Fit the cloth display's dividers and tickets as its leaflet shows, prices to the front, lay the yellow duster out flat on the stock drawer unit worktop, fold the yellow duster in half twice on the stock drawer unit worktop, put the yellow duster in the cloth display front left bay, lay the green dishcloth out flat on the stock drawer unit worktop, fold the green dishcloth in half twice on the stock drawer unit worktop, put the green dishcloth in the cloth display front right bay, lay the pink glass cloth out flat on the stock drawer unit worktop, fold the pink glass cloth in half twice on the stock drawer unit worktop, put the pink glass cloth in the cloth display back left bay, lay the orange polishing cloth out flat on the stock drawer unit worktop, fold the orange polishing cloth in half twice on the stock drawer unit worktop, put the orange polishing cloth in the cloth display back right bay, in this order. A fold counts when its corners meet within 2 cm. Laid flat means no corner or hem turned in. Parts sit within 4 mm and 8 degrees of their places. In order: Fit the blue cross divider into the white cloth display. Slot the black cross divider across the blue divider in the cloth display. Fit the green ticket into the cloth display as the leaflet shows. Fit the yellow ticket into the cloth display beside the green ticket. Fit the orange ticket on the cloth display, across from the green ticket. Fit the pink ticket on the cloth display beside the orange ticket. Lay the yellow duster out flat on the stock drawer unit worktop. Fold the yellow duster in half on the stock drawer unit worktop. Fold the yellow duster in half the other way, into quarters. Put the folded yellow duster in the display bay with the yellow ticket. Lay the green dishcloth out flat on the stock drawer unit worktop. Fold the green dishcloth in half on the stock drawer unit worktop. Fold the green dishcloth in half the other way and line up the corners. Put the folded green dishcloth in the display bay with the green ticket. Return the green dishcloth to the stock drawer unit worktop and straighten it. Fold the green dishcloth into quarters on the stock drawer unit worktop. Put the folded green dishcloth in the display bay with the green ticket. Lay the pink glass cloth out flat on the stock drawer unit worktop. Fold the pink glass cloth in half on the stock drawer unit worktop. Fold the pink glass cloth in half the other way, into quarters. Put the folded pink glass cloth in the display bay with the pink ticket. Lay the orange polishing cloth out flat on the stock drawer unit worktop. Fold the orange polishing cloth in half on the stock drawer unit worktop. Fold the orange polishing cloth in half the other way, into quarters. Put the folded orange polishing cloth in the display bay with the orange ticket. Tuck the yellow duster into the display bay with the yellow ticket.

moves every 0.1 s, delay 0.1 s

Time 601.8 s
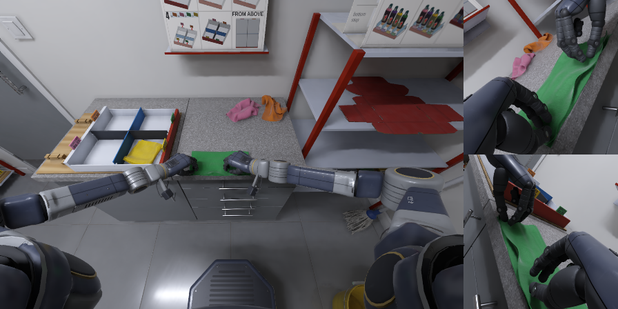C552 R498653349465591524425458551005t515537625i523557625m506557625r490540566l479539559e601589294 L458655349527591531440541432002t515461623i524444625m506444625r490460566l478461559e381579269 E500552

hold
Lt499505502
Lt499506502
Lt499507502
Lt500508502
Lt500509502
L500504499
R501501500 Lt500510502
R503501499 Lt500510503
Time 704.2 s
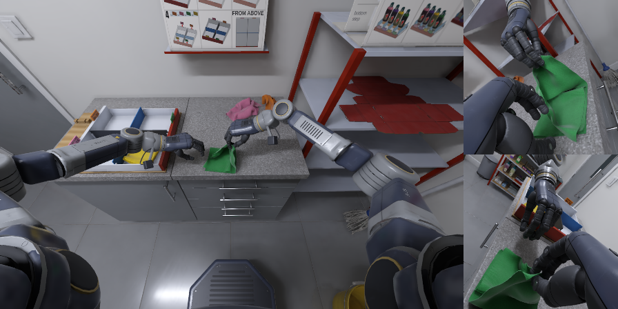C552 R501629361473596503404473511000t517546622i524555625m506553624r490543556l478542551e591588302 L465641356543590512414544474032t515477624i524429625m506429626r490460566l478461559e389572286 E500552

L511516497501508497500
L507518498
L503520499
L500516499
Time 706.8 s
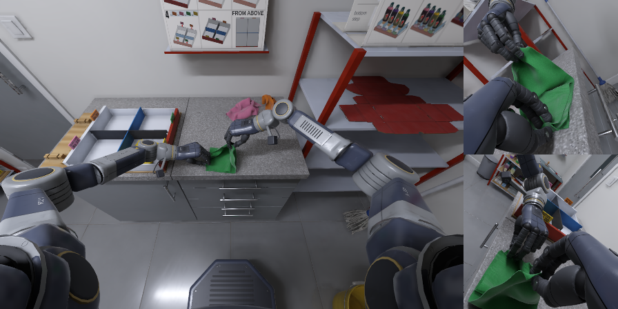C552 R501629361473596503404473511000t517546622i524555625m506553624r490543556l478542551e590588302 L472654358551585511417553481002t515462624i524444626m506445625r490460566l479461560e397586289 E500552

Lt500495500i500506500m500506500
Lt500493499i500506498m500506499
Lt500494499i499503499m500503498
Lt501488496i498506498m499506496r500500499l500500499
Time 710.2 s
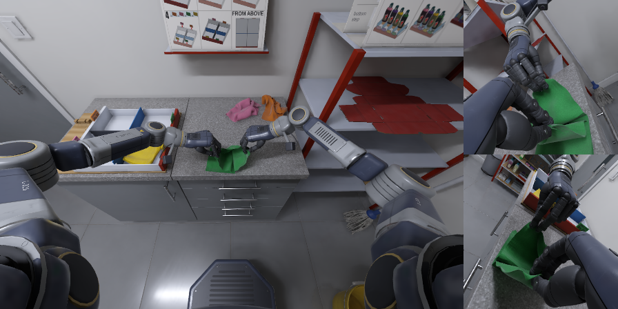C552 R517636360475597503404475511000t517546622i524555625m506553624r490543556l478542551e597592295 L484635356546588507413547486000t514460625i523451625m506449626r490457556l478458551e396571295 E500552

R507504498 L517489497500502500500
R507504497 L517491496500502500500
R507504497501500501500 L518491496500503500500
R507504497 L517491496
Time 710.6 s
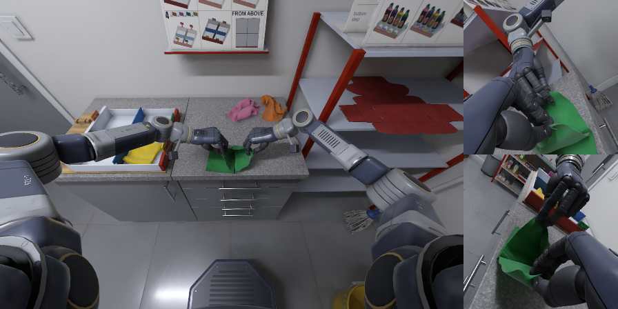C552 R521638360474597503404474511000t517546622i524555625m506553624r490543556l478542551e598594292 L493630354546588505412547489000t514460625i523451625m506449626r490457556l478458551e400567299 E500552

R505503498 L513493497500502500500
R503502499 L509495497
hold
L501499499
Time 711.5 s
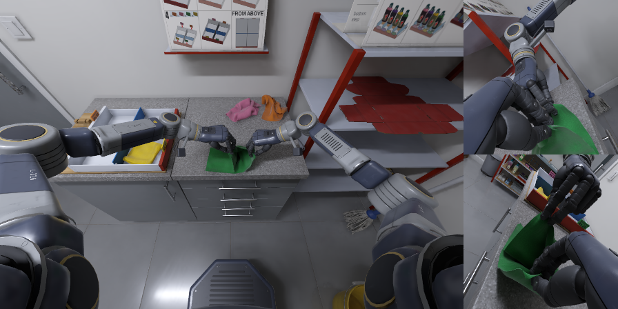C552 R523640359474596503404473510000t517546622i524555625m506553624r490543556l478542551e599595291 L498628354546588504412547491000t514460625i523451625m506449626r490457556l478458551e402566301 E500552

hold
R499499499 L499503498
L498508498501500499500
R499498499 L497513498
R498498499500500499500 L496516498500499499500
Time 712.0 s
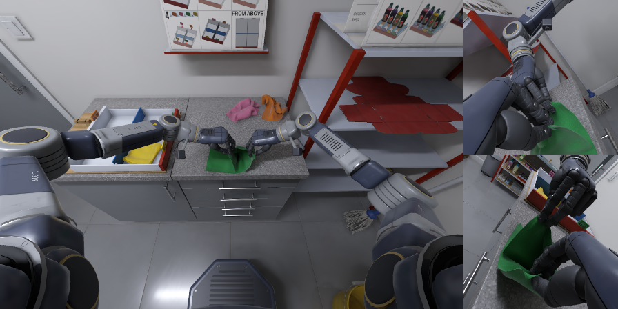C552 R522640359474596503404473510000t517546622i524555625m506553624r490543556l478542551e599595291 L497631354547588505412548491000t514460625i523451625m506449626r490457556l478458551e402569300 E500552

R497498499e500494505 L496517498
R497498499e500495505 L495516499500499499500
R495496499 L493515498500498499500
R492493499 L491514498500498498500
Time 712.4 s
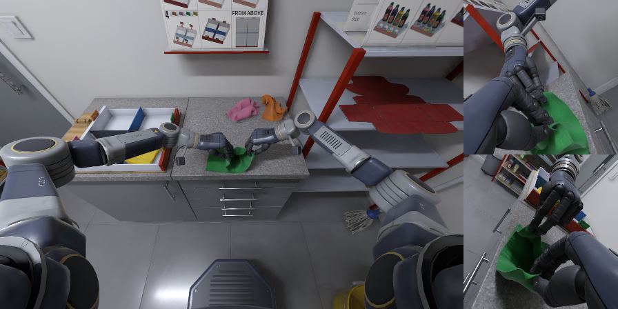C552 R521638359474597503404474510000t517546622i524555625m506553624r490543556l478542551e599593292 L495638353549587505413549489000t514460625i523451625m506449626r490457556l478458551e401575298 E500552

R491491499500501501500 L489514498501499498500
R491492499 L489514498501499498500
R490493499 L489514498500498499500
R489493499 L488512498500497499500
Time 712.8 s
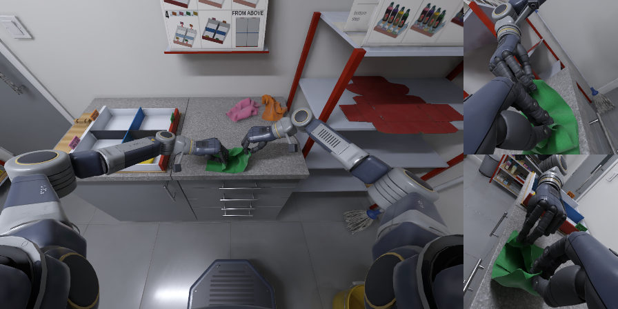C552 R517635359474596503404473511000t517546622i524555625m506553624r490543556l478542551e598592294 L490645353551586507415551487000t514460625i523451625m506449626r490457556l478458551e399581295 E500552

R487492499 L486510498500497499500
R485492500 L484508498500497499500
R484493500 L484507498500497499500
R484494500 L484506499501497499500
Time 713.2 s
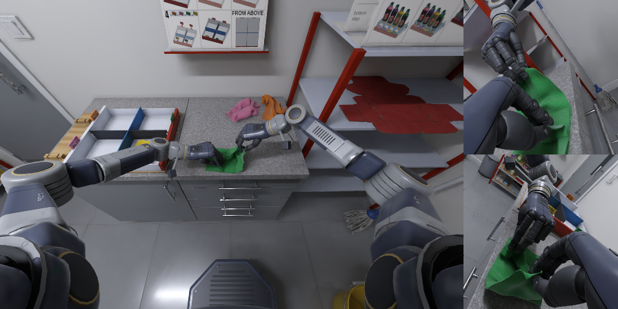C552 R510632360474596503404474511000t517546622i524555625m506553624r490543556l478542551e595591297 L484649353552585510417553484000t514460625i523451625m506449626r490457556l478458551e397584290 E500552

R484495499e492495508 L485505498500497500500
R484496499e492495508 L485504498500498500500
R487498499e492498507 L488503499500498500500
R491499499500500501500e494500505 L492502499
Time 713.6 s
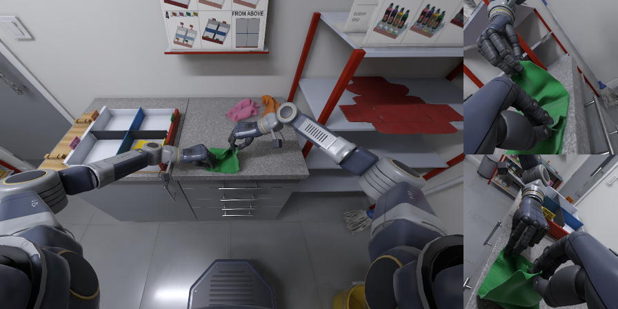C552 R504631360474596503404474511000t517546622i524555625m506553624r490543556l478542551e593589300 L478651352552585512418553481000t514460625i523451625m506449626r490457556l478458551e394586287 E500552

R496499499 L496500499
hold
hold
hold
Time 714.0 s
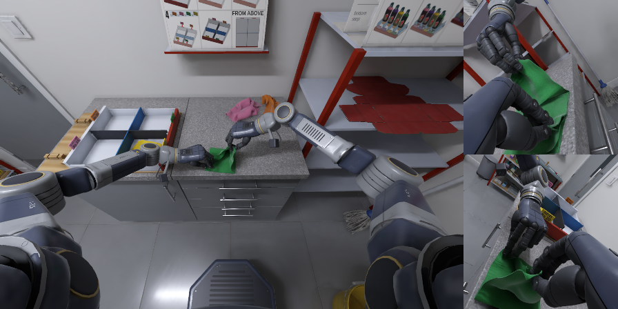C552 R502631360473596503404473511000t517546622i524555625m506553624r490543556l478542551e592589300 L476651352552585512418553480000t514460625i523451625m506449626r490457556l478458551e394586286 E500552

hold
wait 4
R501500499 L500499499500500503500
R503501499 L500499500499500506500
R506501499 L501499500498501508500
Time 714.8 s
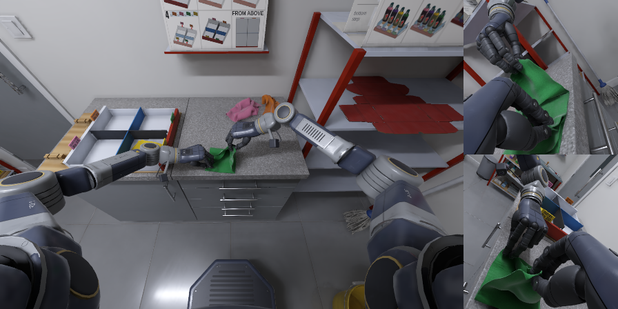C552 R503631360473596503404473511000t517546622i524555625m506553624r490543556l478542551e592589300 L476651352549586511416551480000t514460625i523451625m506449626r490457556l478458551e394583287 E500552

R507501499 L501498500498501510500
R507501498500500501500 L501499500498501511500
R508501498 L501499500498501511500
R508500499501500501500 L501499500498501511500
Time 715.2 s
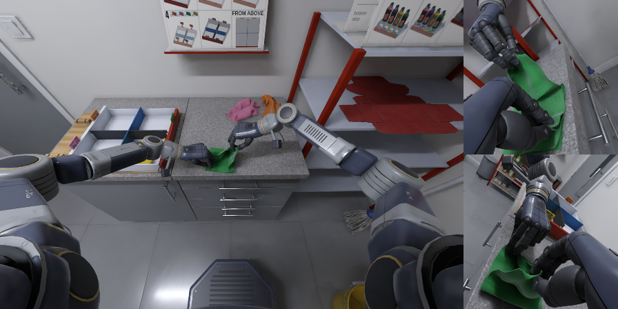C552 R505632360472596503405472511000t517546622i524555625m506553624r490543556l478542551e594591298 L476651353536593508409537480000t514460625i523451625m506449626r490457556l478458551e395573293 E500552

R507500499 L500499500498501512500
R507501499500500501500 L501499500498501512500
R507502499 L501498500498501511500
R507502499500500501500 L501499500498501511500
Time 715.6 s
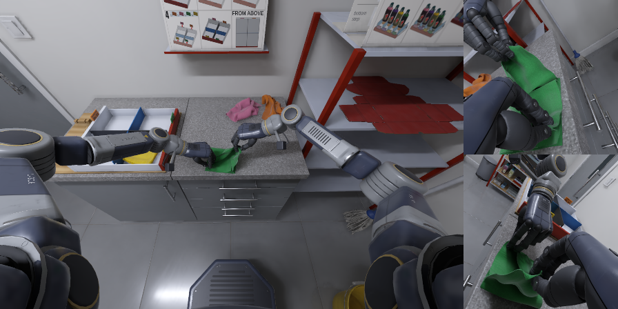C552 R509632360471596503405471511000t517546622i524555625m506553624r490543556l478542551e595592297 L476651353519598504404520480000t514460625i523451625m506449626r490457556l478458551e401562300 E500552

R507501499 L501500499498501511500
R506500499 L501499499498501509500
R504500499 L500499499499501506500
hold
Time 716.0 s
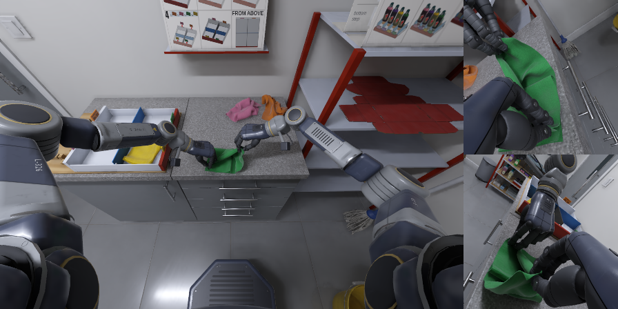C552 R511633360470595503405470511000t517546622i524555625m506553624r490543556l478542551e595593295 L475651353505600501402505481000t514460625i523451625m506449626r490457556l478458551e407554305 E500552

L499499499500500501500
hold
hold
hold
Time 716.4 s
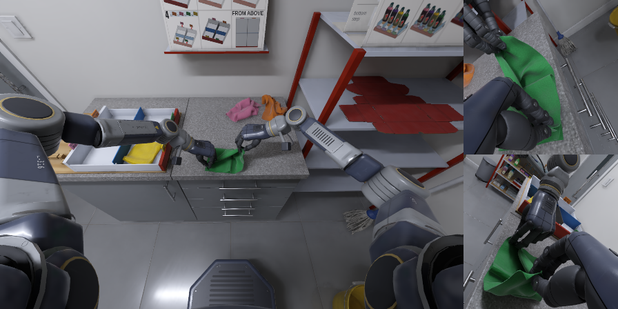C552 R511633360470595503405470511000t517546622i524555625m506553624r490543556l478542551e596593295 L475651353503600501402503482000t514460625i523451625m506449626r490457556l478458551e408554305 E500552

hold
R496498500 L499501499
R491497501 L498501499
R489497501 L497501500
R490497500 L497501500
R495497500
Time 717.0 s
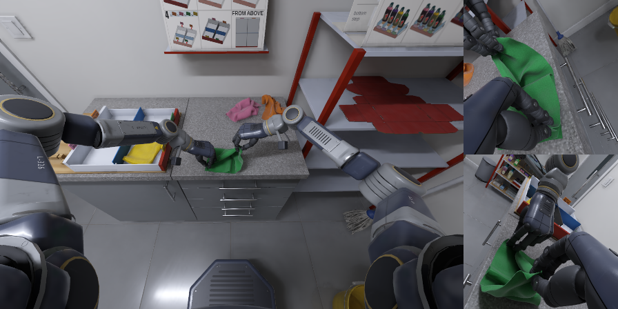C552 R508632361470595503405470511000t517546622i524555625m506553624r490543556l478542551e593592297 L474652354503600500402504482000t514460625i523451625m506449626r490457556l478458551e407554305 E500552

hold
hold
R500500498
Re499498502
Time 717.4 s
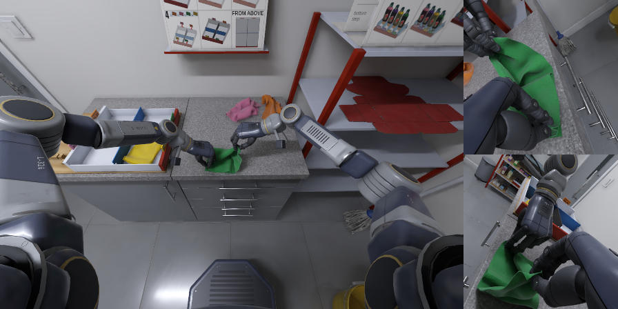C552 R507632361470595503405470511000t517546622i524555625m506553624r490543556l478542551e593592298 L474652354503600501402504482000t514460625i523451625m506449626r490457556l478458551e407554305 E500552

hold
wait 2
Lt502483493i498507497m499508495r499500501
L500500499t502492497i500499500m500502497r500501504l501501503
Lt501502499i500494500m500495499r500502508l501502507
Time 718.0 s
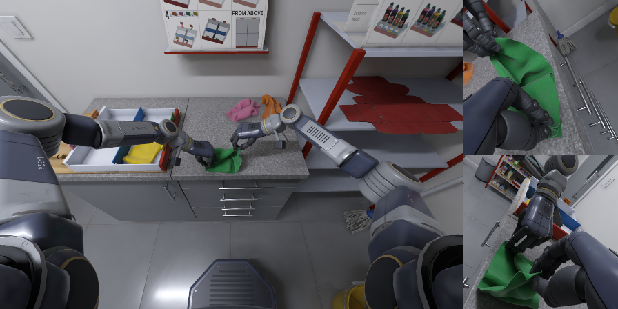C552 R507632361470595503405470511000t517546622i524555625m506553624r490543556l478542551e593592298 L474652354503600501402504482000t514460625i523451625m506449626r490457557l478459551e407555305 E500552

Lt501504500i500492501m500493500r500501505
Lt501505500i500489500m500493500l500501504
Li500493499m500496500r500500502
Lt500502500i500498499m500499500l500500502
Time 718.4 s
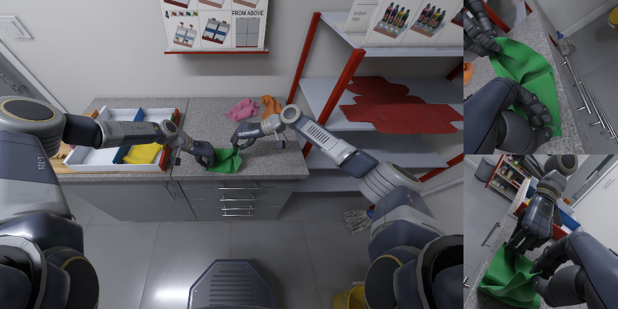C552 R507632361470595503405470511000t517546622i524555625m506553624r490543556l478542551e593592298 L474652354503600501402504482006t515463624i523443626m506442625r490459563l479461558e407555305 E500552

Lr500500502
R500499499 Lt500504500i500498500m500497500r500500502l500500501
L499499498t500501500i500499500m500499500r500501501
L498498498t500507500i500493500m500493500r500501501
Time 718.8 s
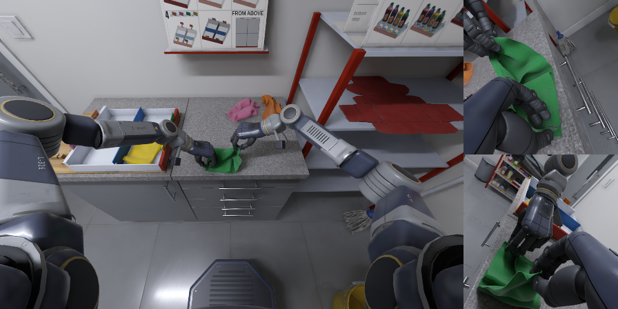C552 R507632361470595503405470511000t517546622i524555625m506553624r490543556l478542551e593592298 L474652353503600501402504482013t515467624i523439625m507439625r490459566l479461560e407555305 E500552

Lt500503500i500497500m500497500
L499497499t500506500i500495500m500494500
L500496499
hold
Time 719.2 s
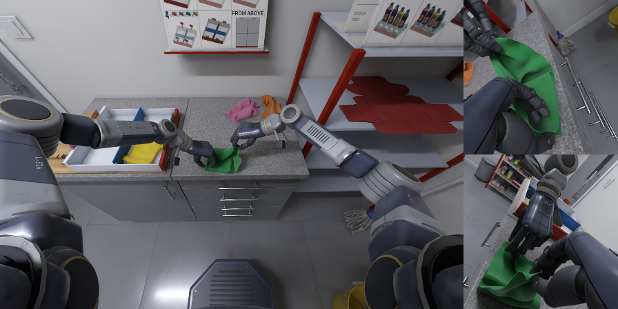C552 R507632361470595503405470511000t517546622i524555625m506553624r490543556l478542551e593592298 L473651353503600501402503482024t515473624i523434625m507433625r490460566l479461560e407554304 E500552

L501498499
hold
hold
L500499499
L499495499
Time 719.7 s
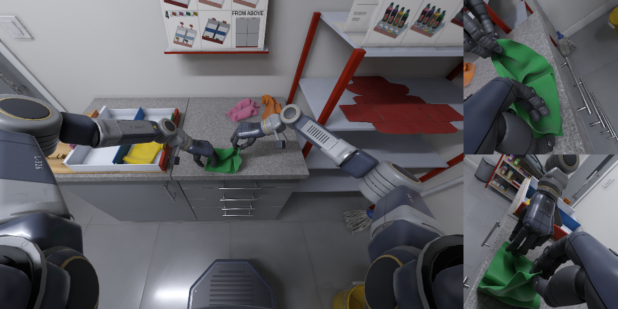C552 R507632361470595503405470511000t517546622i524555625m506553624r490543556l478542551e593592298 L473651354503600501402504482026t515474624i523433625m507432625r490460566l479461560e407553304 E500552

R499499499 L498490499500500499500
R498499500 L498485499500499498500
R496500500 L497483499501498497500t500499500i500499500
R493501500 L492485501501495496500i500501500m500501500
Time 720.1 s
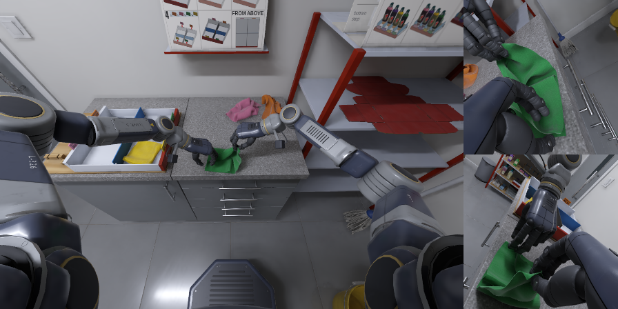C552 R506632361470595503405470511000t517546622i524555625m506553624r490543556l478542551e593591298 L473647354505600501402505481026t515474624i523433625m507432625r490460566l479461560e405551303 E500552

R490502501500500499500 L488488504502491494500t500498500i500502500m500502500
R488503502500500498500 L486489505502489492500t500495499i500501500m500502499
R488503502 L485490505502489492500t500498500i500502500m500503500
R488503501500500498500 L486491505503489493500t500497499i500501500
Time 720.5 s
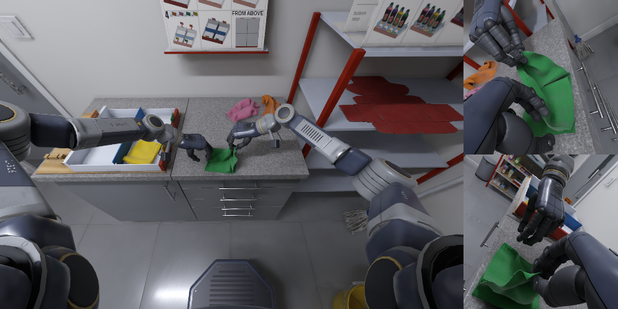C552 R502633362472596503405471511000t517546622i524555625m506553624r490543556l478542551e590591300 L469642355513599504406514470022t515471624i523434625m507434625r490460566l479461560e398551297 E500552

R488503501500500498500 L487491504503489493500t500493498i500503499m500503499r500500498l500500498
R487506500500500498500e489495509 L487491504503489494500t500501500i500499500m500501500r500499500l501500500
R486508500500500497500 L487492504503488495500t500497500i500501500m500502500r500500499l500500499
R485508500500500497500 L487493504503488495500t500502502m500502501r500500501l500500501
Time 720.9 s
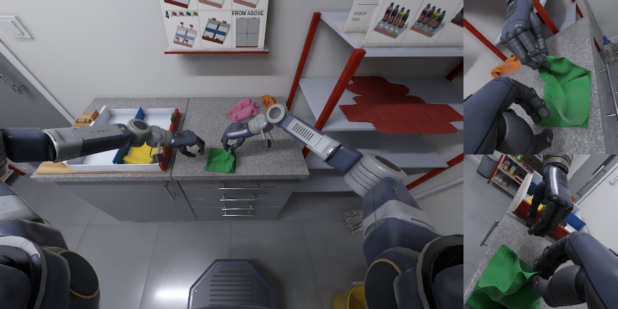C552 R496636363475597503404475511000t517546622i524555625m506553624r490543556l478542551e585589304 L462637359522597513415526454016t515467623i523436625m507437625r490460565l479461559e389555287 E500552

R485508500500500497500 L487494505503489495500t500499501i500503501
R489507499500500497500 L490495504503491496500i500503500m500502500
R493504499 L494497502502494497500t500498500i500499500
R497502499 L498498500501497498500t500499500i500502500
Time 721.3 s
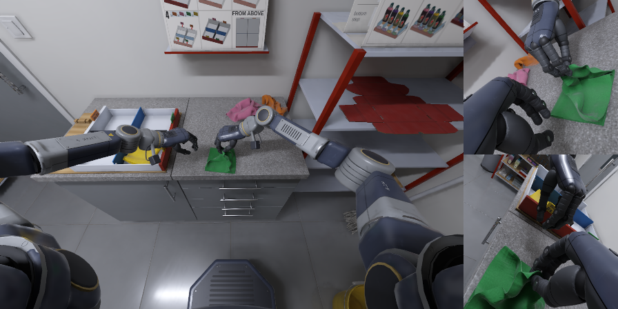C552 R491640363480598502403480511000t517546622i524555625m506553624r490543556l478542551e580589307 L457635361527594520425533443013t515467624i523438625m507439625r490460566l479461560e385558281 E500552

hold
Lt500501500
hold
R500499499500500499500
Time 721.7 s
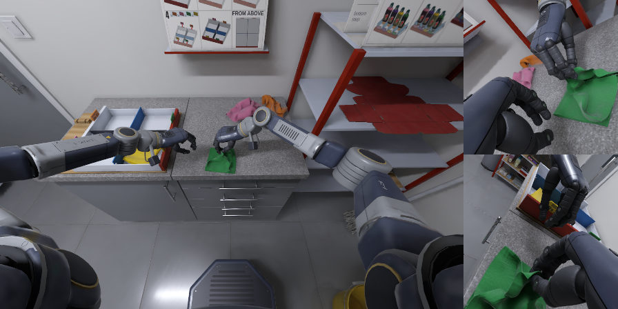C552 R490640363480598502403479511000t517546622i524555625m506553624r490543556l478542551e580589307 L457635361527594521427535442012t515466624i524440625m507440625r490460566l479461560e384559281 E500552

R497500498501500498500
R494500497502501496500
R489501497503501495500
R487502497503500493500
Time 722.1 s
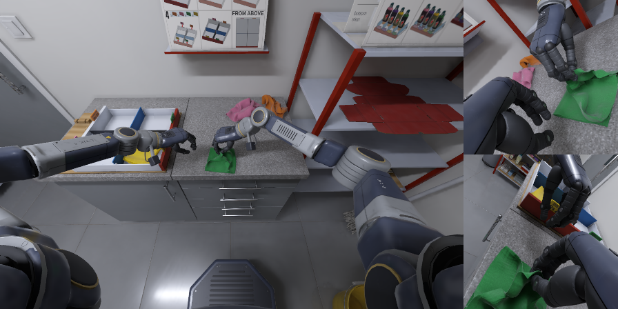C552 R489640363483598504402482511000t517546622i524555625m506553624r490543556l478542551e579588308 L457635361527594521427535442012t515467624i523440625m507440625r490460566l479461560e384559281 E500552

R486503496503501492500
R486504495503501491500e486485510
R487505495504501491500e485485510
R489507495504501491500e484487508
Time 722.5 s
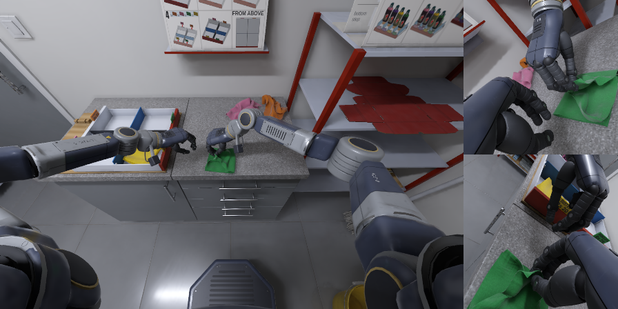C552 R483642362495600508401494512000t517546622i524555625m506553624r490543556l478542551e574583312 L457635361527594521427535442012t515467624i523440625m507440625r490460566l479461560e384558281 E500552

R490508495504500491500
R490509495504500491500
R492507496503501493500
R495504497502501496500
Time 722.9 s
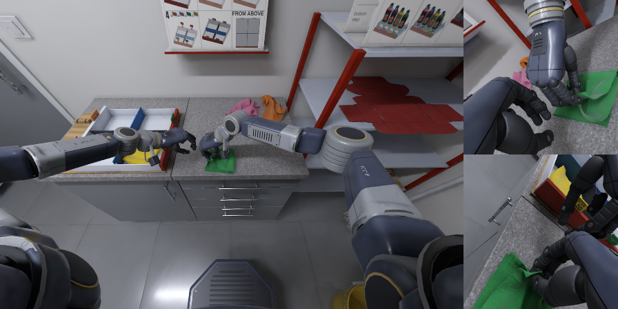C552 R478646360509599514401507512000t517546622i524555625m506553624r490543556l478542551e566578315 L457635361527594521427535442012t515467624i523440625m507440625r490460566l479461560e384559281 E500552

R498502498501500498500
R500500499501500499500
hold
R501499498
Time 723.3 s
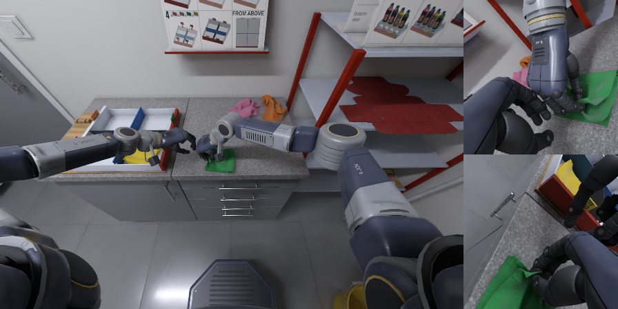C552 R477647360513598516402511513000t517546622i524555625m506553624r490543556l478542551e563577316 L457635361527594521427535442012t515467624i523440625m507440625r490460566l479461560e384559281 E500552

L501499500i500499500m500499500
L499500504500503500500
L498500509500508500500t500502500i500498500m500498500
L496500515501512499500i500498500m500498500
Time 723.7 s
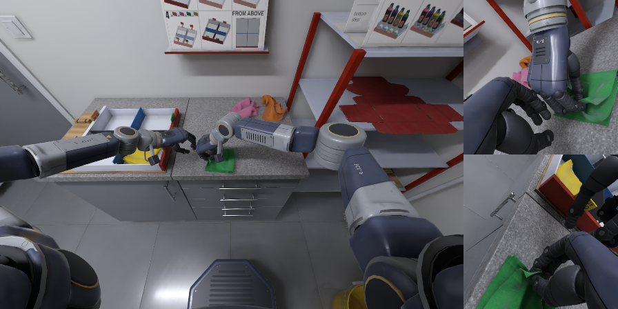C552 R477647360513598516401511513000t517546622i524555625m506553624r490543556l478542551e563577316 L457635362528594521426535443013t515467624i523439625m507439625r490460566l479461560e385559282 E500552

L494501520501514499500t500503500i500497500m500497500
L494501521501516499500
L495500520501516499500t500503500i500497500m500497500
L499501517500516499500
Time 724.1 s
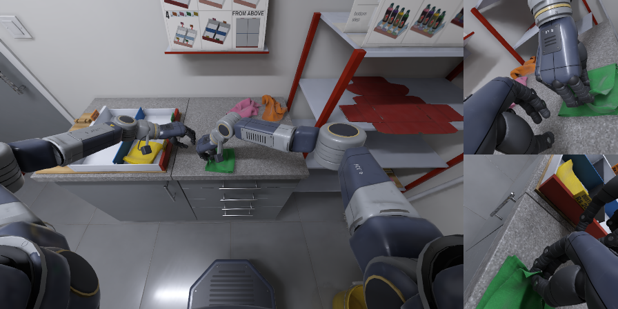C552 R477647360513598516401511513000t517546622i524555625m506553624r490543556l478542551e563577316 L454636371534593515415537463019t515470624i524436625m507436625r490460566l479461560e393566292 E500552

L504502515500516499500t500503500i500497500m500497500
L506503513500515500500
L506503512500514501500i500499500m500499500
L505502511500512501500t500503500i500498500m500498500
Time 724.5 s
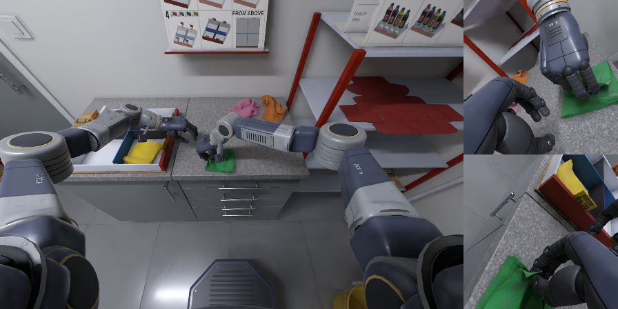C552 R477647360513598516401511513000t517546622i524555625m506553624r490543556l478542551e563577315 L455637378537593506409538484025t515473624i524433625m507433625r490460566l479461560e410573305 E500552

L503500506500508500500
L502499500t500502500
hold
hold
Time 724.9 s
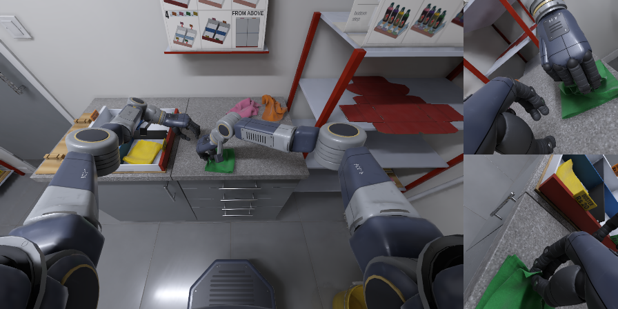C553 R477647360513598516401511513000t517546622i524555625m506553624r490543556l478542551e563576315 L456638380538592502408538493029t515475624i524431625m507431625r490460566l479461560e421577309 E500552

hold
hold
hold
hold
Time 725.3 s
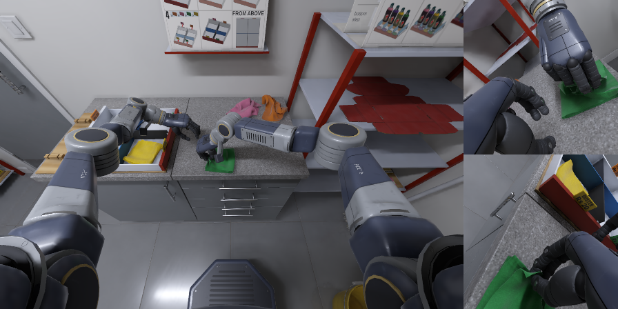C552 R477647360513598516401511513000t517546622i524555625m506553624r490543556l478542551e563576315 L456638381538593502408538493029t515475624i524431625m507431625r490460566l479461560e422577310 E500552

R501501498
R501502497500500499500
R502504497500500497500
R502505497501500497500
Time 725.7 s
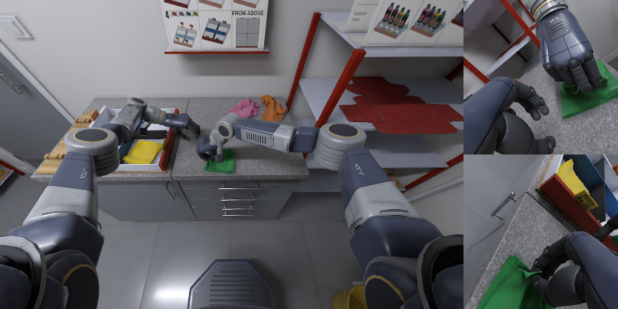C552 R477648359514598516402512513000t517546622i524555625m506553624r490543556l478542551e562577316 L456638381538593502408538493029t515475624i524431625m507431625r490460566l479461560e422577310 E500552

R501506496501500497500
R500506495501500496500
R498505496501500496500
R497504497501500496500
